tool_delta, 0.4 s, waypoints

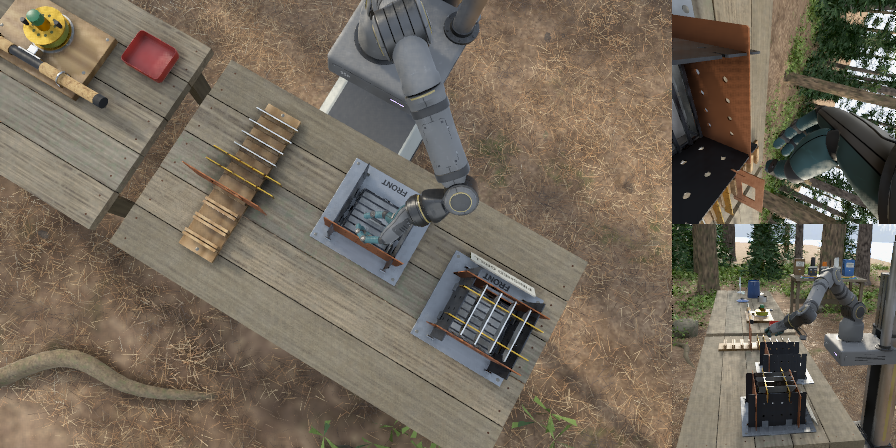R 64 937 140, -71 62 34, -44 0 -90, 16, tips 12 25 105, 18 53 105, 3 54 105. Base. Camera 1919, 0 99 14, 100 0 0

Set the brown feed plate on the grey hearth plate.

R498498500500500499501t500500500i500500500m500500500 B468478500
